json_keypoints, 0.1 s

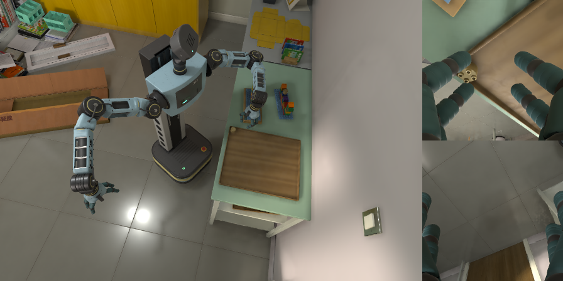R 216 -671 228, 0 0 -100, 0 100 0, 112, tips 19 -66 131, 19 66 131, -19 66 131, -19 -66 131. L 409 194 95, -3 -19 -98, 99 -16 0, 40, tips 19 28 131, 19 -28 131, -19 -28 131, -19 28 131. Base. Camera 741 -612 1358, -28 39 -88, 75 66 5
{"right": {"points": [215.9, -671.5, 348.0, 215.6, -737.2, 227.9, 215.6, -605.5, 228.1], "thumb": [18.6, -65.9, 131.2], "index": [18.6, 65.7, 131.2], "middle": [-18.6, 65.7, 131.2], "ring": [-18.6, -65.7, 131.2]}, "left": {"points": [412.3, 216.5, 212.9, 438.3, 189.1, 95.1, 379.5, 198.6, 95.0], "thumb": [18.6, 27.9, 131.1], "index": [18.6, -27.9, 131.1], "middle": [-18.6, -27.7, 131.3], "ring": [-18.6, 27.6, 130.8]}, "base": [0.0, 0.0, 0.000]}

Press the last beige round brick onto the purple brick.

{"right": {"points": [216.0, -671.5, 348.0, 215.7, -737.1, 227.9, 215.7, -605.4, 228.1]}, "left": {"points": [389.9, 194.1, 203.1, 420.7, 170.2, 85.7, 361.1, 166.8, 85.9], "thumb": [18.6, 27.8, 131.2], "index": [18.6, -27.8, 131.2], "middle": [-18.6, -27.7, 131.5], "ring": [-18.6, 27.0, 130.5]}, "base": [0.1, -0.2, 0.000]}
